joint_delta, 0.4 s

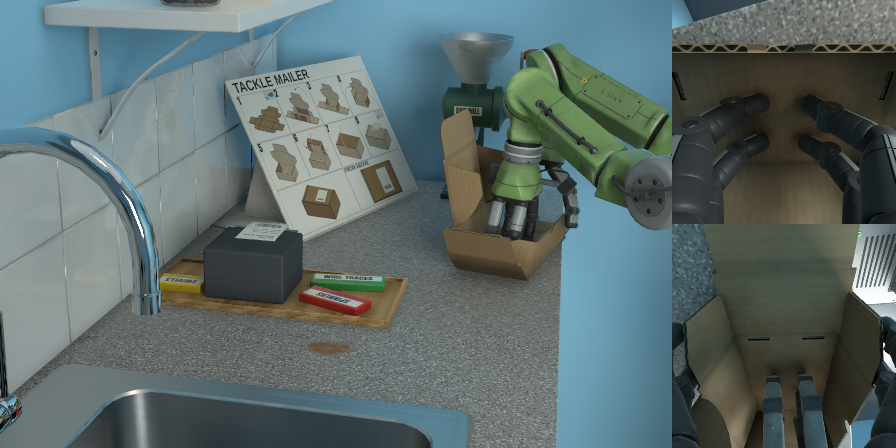R joints 7 -31 82 63 134 150 -59, 446 -182 46, 3 25 -97, -100 7 -2, 126, tips 18 -81 141, 18 75 143, -18 77 142, -18 -78 142. L joints -37 -5 64 52 125 138 69, 450 -75 19, 6 -1 -100, 8 100 0, 23, tips 18 20 147, 18 -19 146, -18 -20 146, -18 20 146. Torso joints 739. Base. Camera 121 1423 532, 37 -88 -30, -92 -40 1

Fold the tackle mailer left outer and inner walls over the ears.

R499513492490514509503470t500519509i500477508m500476509r500524509 L500497485509510483512515t499503501i500488503m500500500r500500500 B500500500
